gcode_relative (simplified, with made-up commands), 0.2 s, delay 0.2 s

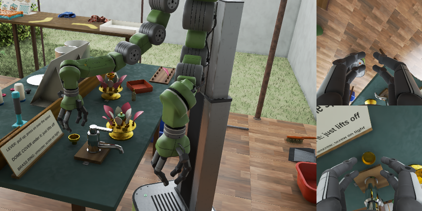R 553 46 96, 0 0 -100, -82 -57 0, 55, tips 19 -36 146, 18 35 146, -18 35 147, -18 -36 147. L 321 615 209, 0 0 -100, 100 -3 0, 17, tips 18 16 146, 18 -16 146, -18 -16 147, -18 16 146. Base. Camera 620 1291 796, -31 -85 -43, -95 32 6

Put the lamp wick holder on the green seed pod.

T1 G91 G1 X0.0 Y0.3 Z-21.9 A0.0 B0.0 C0.0 S54.7
T2 G91 G1 X0.0 Y0.0 Z0.0 A0.0 B0.0 C0.0 S16.3
